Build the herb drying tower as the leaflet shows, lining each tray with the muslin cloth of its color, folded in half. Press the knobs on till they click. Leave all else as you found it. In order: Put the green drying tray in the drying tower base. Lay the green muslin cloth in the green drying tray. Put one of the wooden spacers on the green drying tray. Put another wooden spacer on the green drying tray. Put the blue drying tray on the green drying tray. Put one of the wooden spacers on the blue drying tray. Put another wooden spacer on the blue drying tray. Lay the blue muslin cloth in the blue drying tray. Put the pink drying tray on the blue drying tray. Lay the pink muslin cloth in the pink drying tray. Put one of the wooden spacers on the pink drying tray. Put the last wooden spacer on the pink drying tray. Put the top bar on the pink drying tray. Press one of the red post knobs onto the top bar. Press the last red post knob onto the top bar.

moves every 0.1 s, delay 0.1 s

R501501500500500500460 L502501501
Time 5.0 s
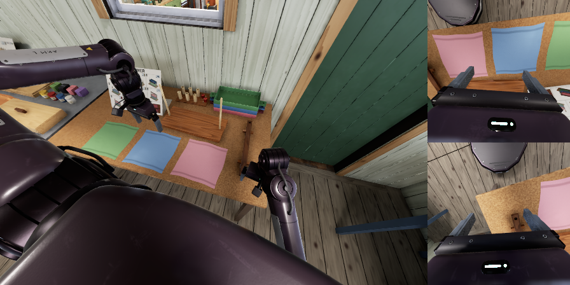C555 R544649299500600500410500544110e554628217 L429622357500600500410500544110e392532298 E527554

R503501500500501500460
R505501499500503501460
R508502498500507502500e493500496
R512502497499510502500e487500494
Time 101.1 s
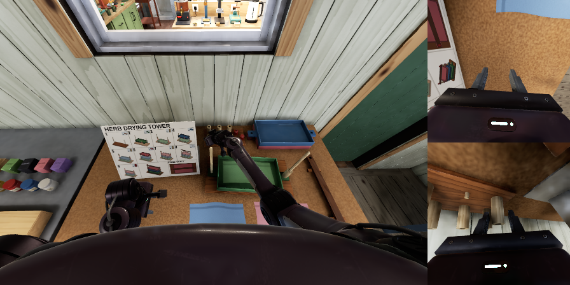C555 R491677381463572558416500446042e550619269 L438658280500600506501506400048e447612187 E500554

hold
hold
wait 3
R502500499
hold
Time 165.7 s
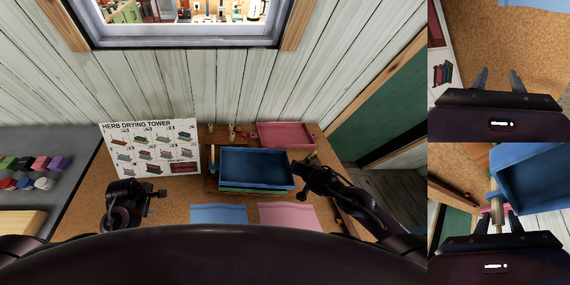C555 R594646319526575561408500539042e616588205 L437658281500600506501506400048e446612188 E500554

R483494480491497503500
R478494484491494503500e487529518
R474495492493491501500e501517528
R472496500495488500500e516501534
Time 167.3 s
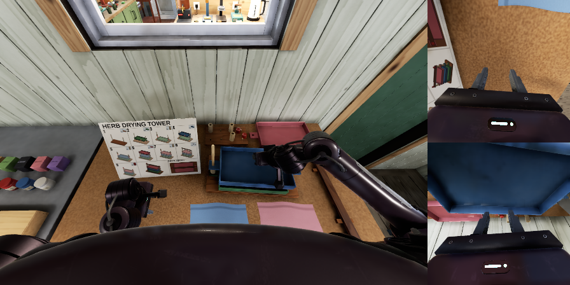C555 R548638328491584554401500484042e615596251 L437658281500600506501506400048e447612188 E500554

R470496528505493501500
R470496528506493501500
R470496529506492501500e481513513
R472497529505493501500
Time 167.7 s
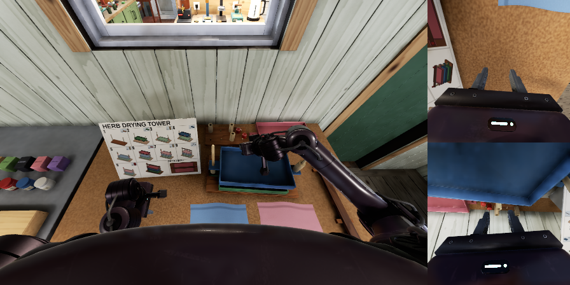C555 R536637339485580558403500475042e607603259 L437659280500600506501506400048e447612188 E500554

R473498530503495501500
R475499531502497501500
R476500532502497501500
R477501532502497501500
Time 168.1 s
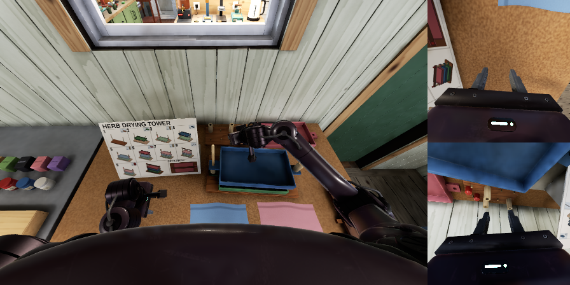C555 R523637355479577561406501466042e597606268 L437658280500600506501506400048e447612188 E500554

R478501532502498501500
R477501532502498501500
R477501532501498501500
R478501532501498501500
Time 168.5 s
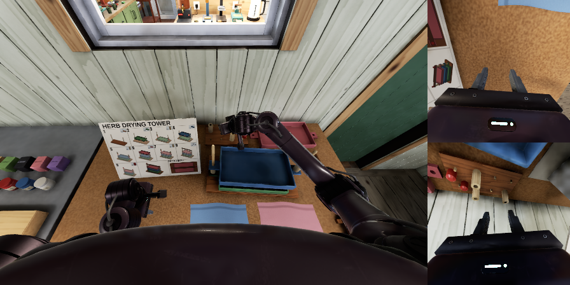C555 R512638370475575561408501462042e587606278 L437658280500600506501506400048e447612187 E500554

R477500532502498501500
R478501532502498501500
R479503531502497501500
R481507528
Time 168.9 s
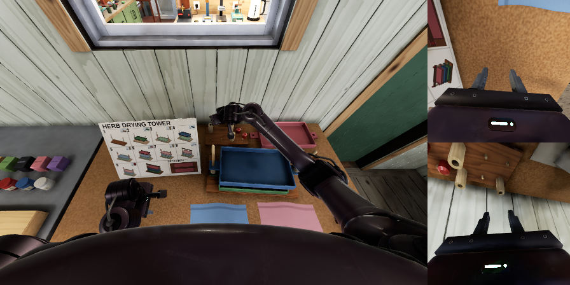C555 R502639384473574562409501459042e577602287 L437658280500600506501506400048e447612187 E500554

R486518521501499501500
R492527514
R497529509
R499525505e490498503
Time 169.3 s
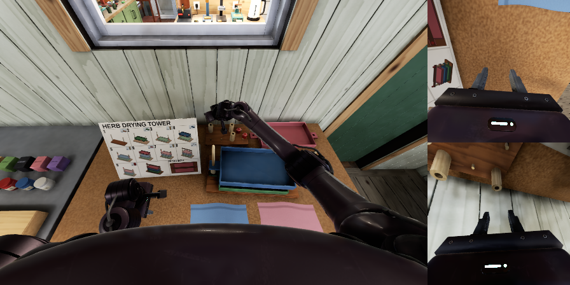C556 R495646394470573562410501456042e567599292 L437658280500600506501506400048e447612187 E500554

R499518503
R500511502
hold
hold
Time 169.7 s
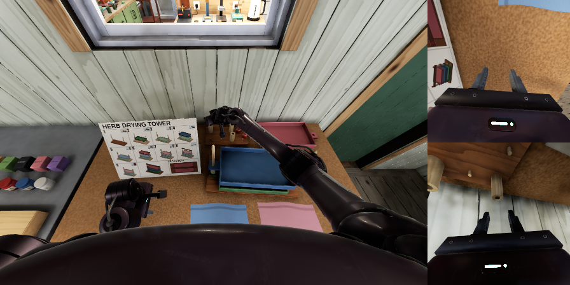C555 R494655397470573562410500456042e564599293 L437659280500600506501506400048e447612187 E500554

hold
R501500499
hold
hold
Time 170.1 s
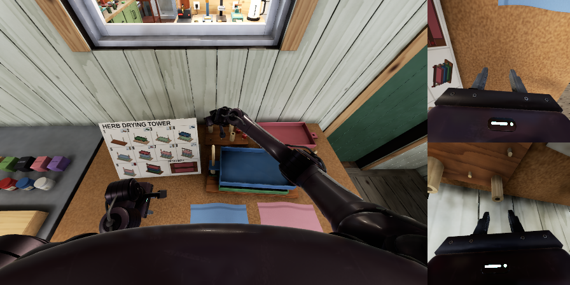C555 R494655397470573562410500457042e564599293 L437659280500600506501506400048e447612187 E500554

R500501499
R500504499
R500508499
R500512499
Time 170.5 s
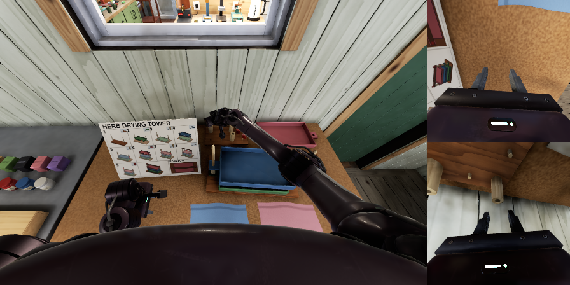C555 R494657397470573562410500457042e563599293 L437659280500600506501506400048e447612187 E500554

R501515500
R500517500
R500517499
R500516499
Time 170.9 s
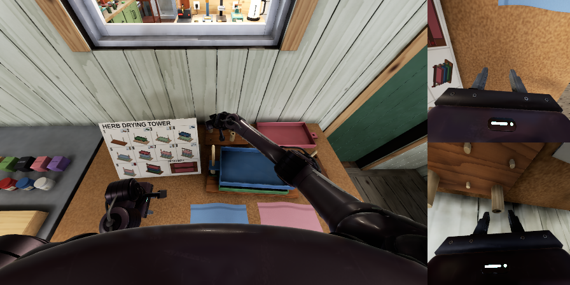C555 R494664397470573562410500456042e560600293 L437659280500600506501506400048e447612187 E500554

R500514500
R500511499
R501508499
R501505499
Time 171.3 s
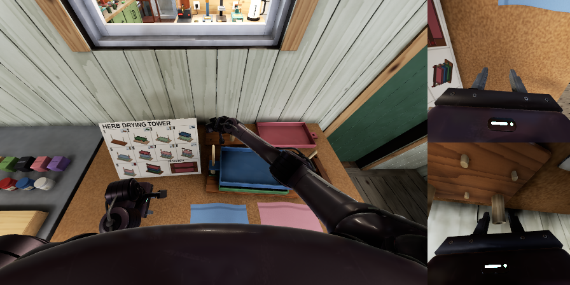C555 R494670398470573562410500457042e557600292 L437659280500600506501506400048e447612187 E500554

hold
hold
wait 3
R501498498
hold
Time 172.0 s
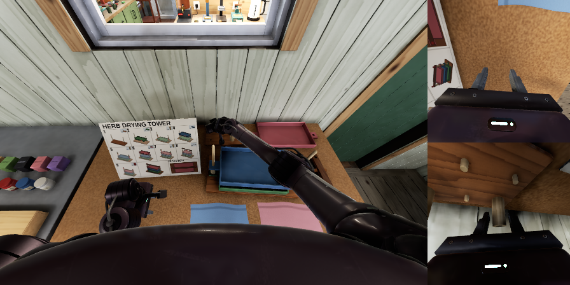C555 R494671398470573562410500457042e556600293 L437659280500600506501506400048e447612187 E500554

hold
R501500499500500500495
hold
hold
